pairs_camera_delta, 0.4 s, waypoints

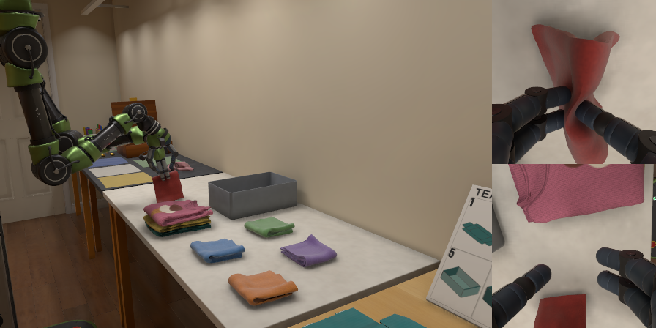R -317 13 1583, 12 96 26, -89 22 -40, 39, tips 0 -29 145, 12 28 147, -12 28 147. L -360 56 1824, 21 93 31, -26 -25 93, 3, tips 0 10 141, 12 -11 144, -12 -11 144. Base. Camera 538, -3 -98 -21

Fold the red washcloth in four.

R: position x=+0 y=+0 z=+0 thumb thumb_x=+0 thumb_y=+0 thumb_z=+0 index index_x=+0 index_y=+0 index_z=+0 middle middle_x=+0 middle_y=+0 middle_z=+0 | L: position x=+20 y=-36 z=+14 rotation rx=+4.0 ry=+9.7 rz=+0.5 grip=-3 thumb thumb_x=+0 thumb_y=-23 thumb_z=-13 index index_x=+0 index_y=+19 index_z=-9 middle middle_x=+0 middle_y=+19 middle_z=-9 | base forward=+0 left=+0 turn_left=+0.0
